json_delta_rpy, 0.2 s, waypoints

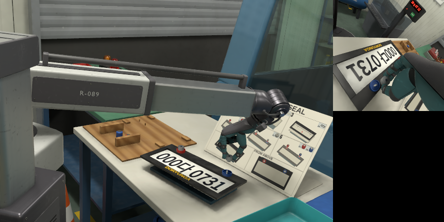R 453 -539 923, 1 0 -100, 22 97 0, 14, tips 14 32 122, 23 62 123, 7 61 122, -8 29 64, -17 31 56. Base. Camera -648 -539 1444, 92 19 -34, 22 -97 8

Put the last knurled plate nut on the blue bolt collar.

{"arm": {"position": {"x": -0.9, "y": 0.0, "z": -1.8}, "rotation": {"roll": 0.7, "pitch": 0.7, "yaw": 0.5}, "grip": 0.00, "thumb": {"thumb_x": 0.9, "thumb_y": 11.9, "thumb_z": -4.0}, "index": {"index_x": -0.9, "index_y": -5.6, "index_z": -1.0}, "middle": {"middle_x": -0.8, "middle_y": -5.5, "middle_z": -1.9}, "ring": {"ring_x": -0.2, "ring_y": 0.3, "ring_z": -1.1}, "little": {"little_x": 0.5, "little_y": 0.0, "little_z": 0.6}}}
